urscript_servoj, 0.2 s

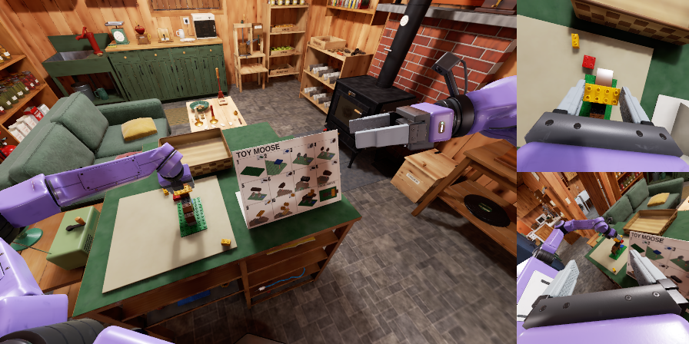R joints 113 60 88 98 140 72 -60, 489 -105 1314, -1 94 -33, 95 -10 -30, 94. L joints 106 72 65 107 46 85 49, 534 398 979, 30 20 -93, 56 -83 0, 63. Torso joints 803. Base. Camera 129 17 1522, 70 15 -70, 21 -98 0
servoj([1.9654, 1.0495, 1.5432, 1.7097, 2.4519, 1.2580, -1.0407]) # right
rq_move(0) # right
servoj([1.8470, 1.2629, 1.1260, 1.8745, 0.8032, 1.4805, 0.8532]) # left
rq_move(85) # left
set_torso([0.803])
set_base([0.000, 0.000, 0.0000])

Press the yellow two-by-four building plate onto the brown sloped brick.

servoj([1.9670, 1.0500, 1.5439, 1.7100, 2.4518, 1.2588, -1.0394]) # right
servoj([1.8506, 1.2622, 1.1248, 1.8745, 0.8078, 1.4876, 0.8476]) # left
rq_move(47) # left
set_base([0.000, 0.000, -0.0003])
